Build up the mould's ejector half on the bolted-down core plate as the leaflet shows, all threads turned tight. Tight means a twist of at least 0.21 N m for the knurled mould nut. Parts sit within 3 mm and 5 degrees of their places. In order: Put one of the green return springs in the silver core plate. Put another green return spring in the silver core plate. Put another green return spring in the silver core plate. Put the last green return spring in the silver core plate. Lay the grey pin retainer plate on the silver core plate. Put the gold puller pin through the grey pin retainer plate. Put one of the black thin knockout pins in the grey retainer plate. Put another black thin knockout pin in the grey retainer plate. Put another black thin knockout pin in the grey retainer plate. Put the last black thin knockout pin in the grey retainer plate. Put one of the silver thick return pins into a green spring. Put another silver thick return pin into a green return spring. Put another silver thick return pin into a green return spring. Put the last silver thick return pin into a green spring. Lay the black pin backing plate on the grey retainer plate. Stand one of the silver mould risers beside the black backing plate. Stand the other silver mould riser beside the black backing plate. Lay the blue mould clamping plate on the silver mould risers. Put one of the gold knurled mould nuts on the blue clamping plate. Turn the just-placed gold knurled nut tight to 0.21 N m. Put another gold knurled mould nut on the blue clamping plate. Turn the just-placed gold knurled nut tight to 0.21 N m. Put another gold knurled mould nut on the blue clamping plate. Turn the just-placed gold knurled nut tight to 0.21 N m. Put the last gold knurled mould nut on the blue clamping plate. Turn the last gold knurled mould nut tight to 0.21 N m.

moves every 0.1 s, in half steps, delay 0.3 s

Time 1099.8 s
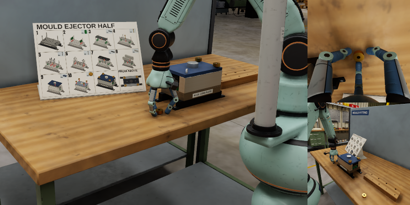C520 R512608543501600499400501499040t500472646i525514646m476514646e555472531

Rt500527484i467481475m532482476
R500496500500498500500t500528484i467481474m533482475
R500470500500490500500t500525486i470483478m531483478
R500440500500476500500t500518490i477487485m525486484
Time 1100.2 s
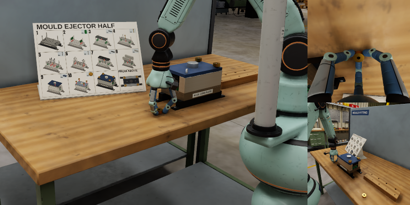C520 R512608543501600499400501499022t500481645i516509645m484509645e555472531

R502412503500446500500t500517491i475492485m526483482
R502394508500416500500i474493485m525482482
R503382514500402500500t500519489i471492482m528481479
R506384522500400500500t500521487i469491480m530480476
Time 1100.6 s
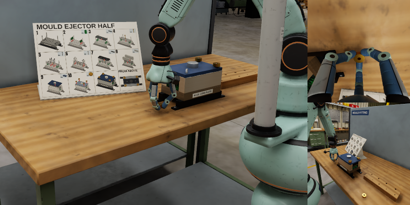C520 R512601543501600499401500490019t500484644i517505644m484511645e559468529

R507390540500398500500t500522486i469490479m532480475
R510406559501400497500t500522487m531480476
R513434580501402497500i469490480
R515468591500412500500i469490479
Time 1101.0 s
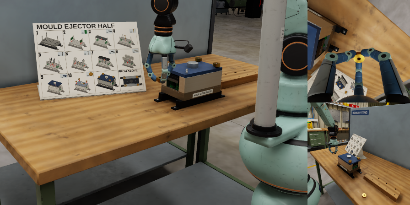C520 R512577546500600499430499428019t500484644i516506644m483510645e575459524

R516492585500426500500
R514504570502440499500
R511512560502446499500t500521488i471490480m533482475
R509518557502448499500
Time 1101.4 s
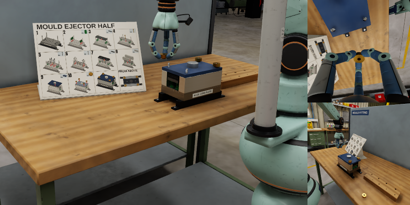C520 R515562562500600498496498400019t500484644i515507644m482509646e581457526

R507530540500460500500t500520488i472489482
R505540520501472502500
R502528508503484501500t500518490i475490485m532485478
R501508502t499513493i480493489m528488483
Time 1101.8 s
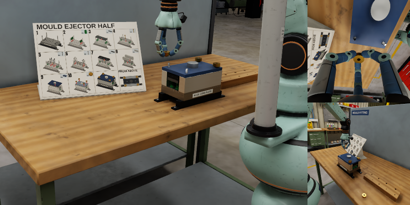C520 R517564576501600498538498407019t500485644i513509644m480508646e578460532

R500500500t499512494i481494490m527488484
Rt499512494m528487482
Rt499512494
Rt499512494i481494490
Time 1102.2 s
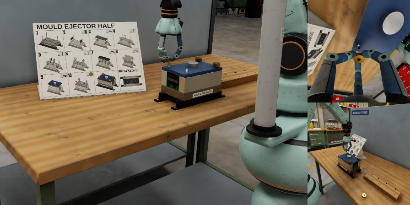C520 R518570579501600499550499413019t500485644i513509644m480509646e576461535

hold
Rt499511494i481495490m529487482
R501500502500496500500
R506506510500480500500t499511495i482495491m529488482
R512510521500468500500
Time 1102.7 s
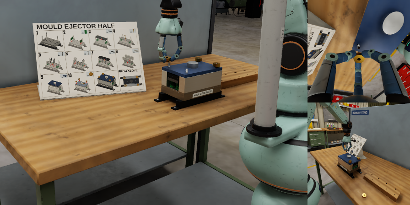C520 R518570579501600499550499413020t500484644i514509645m481509646e576461535

R511510519500476500500
R507508512t499510495m529487481
R504508502
R502506499500500500500t499509495i482496491m528487482
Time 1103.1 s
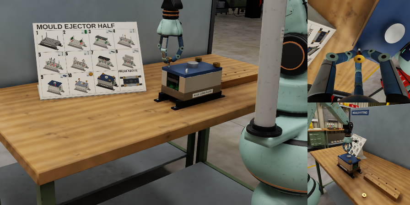C520 R520571582501600499563499422020t500484645i514509645m481510646e576462536

R498506497t499509495
R496504498t499510495
R497502499t499512495i479496490m530486480
R497502502t499515493i475493486m533484476
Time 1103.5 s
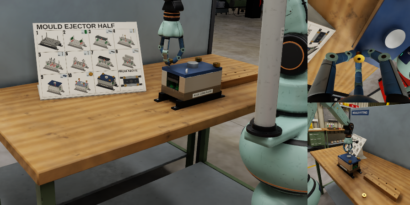C520 R520573582501600499564499423020t500484645i515508645m482510646e576462537

R499502503t499517491i472491483m535482472
R504502502t499516491i473492484m533484475
R503508501t499509495i480497490m525488484
R501512497t499508496i481498491m524488485
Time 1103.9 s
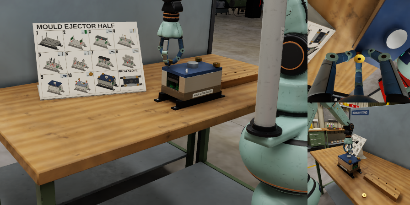C520 R520573583501600499564499423019t500484645i515508645m482510645e575463537

R498510497t499508496m525488484
Rt499511495i480497490m530485479
Rt499514493i475494487m533483475
Rt499517490i472492483m536482471
